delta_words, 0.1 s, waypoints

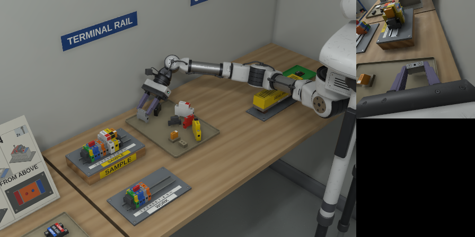R -142 1051 1564, -51 60 -62, -77 0 64, 41. Base. Camera 1975, 0 57 82, 100 0 0

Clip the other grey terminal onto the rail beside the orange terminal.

R right 8 up 41 near 51 tipaway 0 close 10 B500500500
